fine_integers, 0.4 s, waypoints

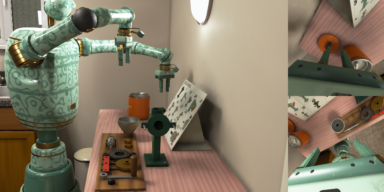R 411 18 377, 0 0 -100, 0 -100 0, 110. L 555 400 177, 0 0 -100, -72 -69 0, 34. Base. Camera 805 -1391 530, -20 96 -21, 98 21 2
41104,1809,37692,-31414,-3,23,11000,55465,39994,17670,-28885,12340,-17,3411,0,0,0

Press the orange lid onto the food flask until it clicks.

41119,1841,37685,-31416,-4,18,11000,54451,46144,9013,-26694,16526,-54,4011,0,-6,-1
